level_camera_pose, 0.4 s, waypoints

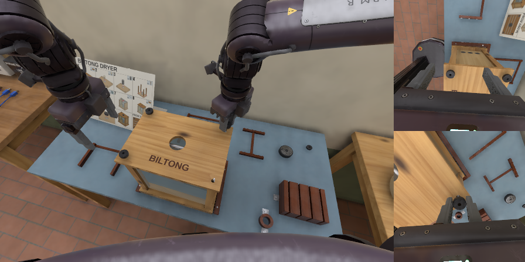R 90 416 326, 0 100 0, 72 0 69, 25. L -243 364 270, 0 100 -1, 28 0 96, 94. Base. Head -4 54. Camera 739, 0 81 58, 100 0 0
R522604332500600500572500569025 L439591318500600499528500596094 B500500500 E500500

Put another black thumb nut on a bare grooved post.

R522607331500600500572500570000 L439591318501600500528500596094
